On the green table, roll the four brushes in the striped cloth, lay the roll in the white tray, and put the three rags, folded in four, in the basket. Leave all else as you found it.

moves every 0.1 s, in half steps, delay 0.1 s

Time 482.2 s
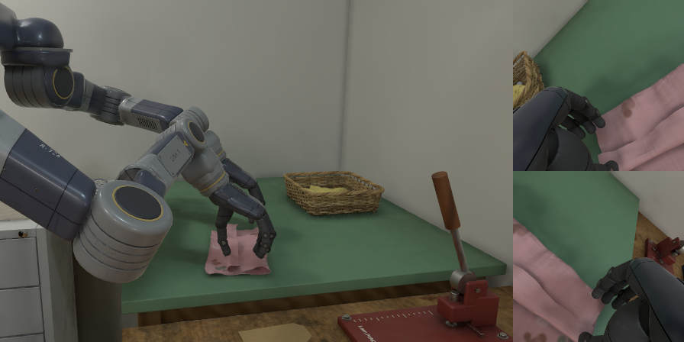C512 R495584467499600500598501519042t515518624i521574625m504576625r488576622l472577609e462547383 L492584515499600500401499490041t515482625i521426626m504426625r488426622l472425609e405526564

R506498500t500506500i500496500m500495500r500495500l500495500 L506498498t500493500i500506500m500505500r500505500l500505500
R506500500i500496500m500495500r500495500l500495500 L506498500i500506500m500505500r500505500l500505500
R506500498i500496500m500495500r500495500l500495500 L506498500t500495500i500506500m500505500r500505500l500505500
Rt500503500i500496500m500495500r500496500 Lt500495500m500505500r500504500
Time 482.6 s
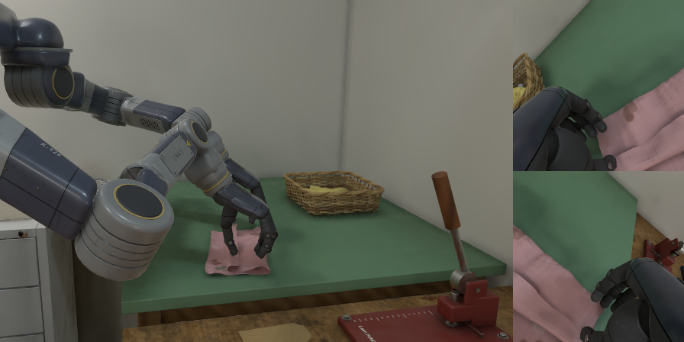C512 R497584467500600500598500518030t515524624i521569625m504569625r488569622l472570609e463546384 L494584516500600500401500490028t515475625i521433626m504432625r488432622l472431609e406526564

R500500498t500504500i500497500 L500500498t500495499i500504499m500501500
R498514498500500498500t500501500i500499500m499500500 L498514498500500498500t501484496i500508498m500504499
R496530498t500511497i500495499m500497499 L496530498500500496500t500499500i500499500m500501500e496518496
R496534498502500496500t499502500i500499500m500499500 L496534498
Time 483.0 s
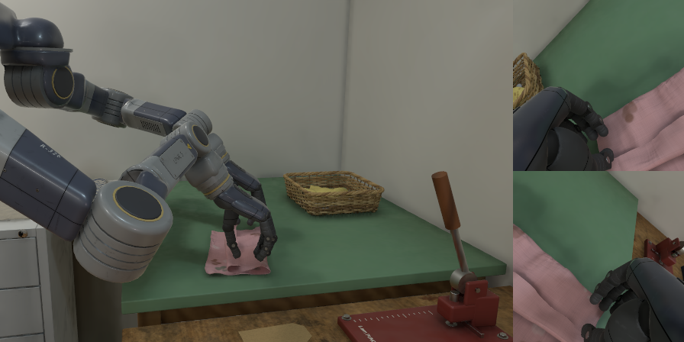C512 R497587467501600500598499518022t516528624i521565625m504566625r488566622l472568609e462548384 L494587516502600500401502490010t516464623i521441624m504436625r488436622l472433609e406528563

R498528498t500507499i500497500m500498500e494508494 L498528498500500498500i500496501
R498514498t500496502i500502501m500501501 L498516498
R498504498t500497501
Rt500496501m500501500
